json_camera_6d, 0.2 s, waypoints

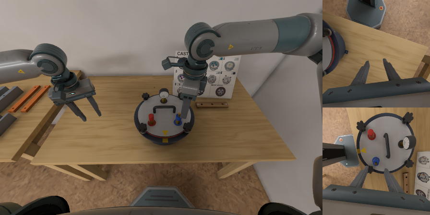R 98 7 489, 0 65 76, 28 -73 62, 60. L -312 36 529, 0 65 76, -89 35 -29, 52. Base. Camera 606, 0 -65 -76
{"right": {"position": [0.098, 0.007, 0.489], "rotation": [-0.959, -0.214, 0.184, 0.283, -0.728, 0.625], "gripper": 0.060}, "left": {"position": [-0.312, 0.036, 0.529], "rotation": [0.456, 0.672, -0.583, -0.890, 0.348, -0.295], "gripper": 0.052}, "base": [0.000, 0.000, 0.000]}

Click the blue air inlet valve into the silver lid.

{"right": {"position": [0.168, -0.013, 0.466], "rotation": [-0.959, -0.215, 0.183, 0.282, -0.728, 0.625], "gripper": 0.060}, "left": {"position": [-0.311, 0.036, 0.529], "rotation": [0.456, 0.673, -0.582, -0.890, 0.347, -0.296], "gripper": 0.052}, "base": [0.000, 0.000, 0.000]}
